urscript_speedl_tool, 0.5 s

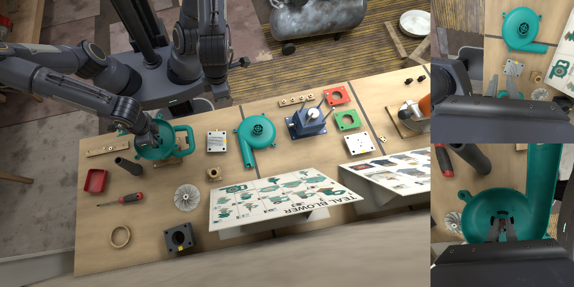R -307 735 291, 0 100 0, -18 0 98, 13. L -50 647 403, -1 100 0, 22 0 -97, 18. Base. Camera 888, -10 93 34, 99 10 0

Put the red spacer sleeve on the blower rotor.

speedl(in_tool([-0.001, -0.001, 0.001, 0.00, 0.00, 0.00]), a=5) # right
rq_move(190) # right
speedl(in_tool([0.000, 0.000, 0.000, 0.00, 0.00, 0.00]), a=5) # left
rq_move(212) # left
set_base([0.000, 0.000, 0.000])
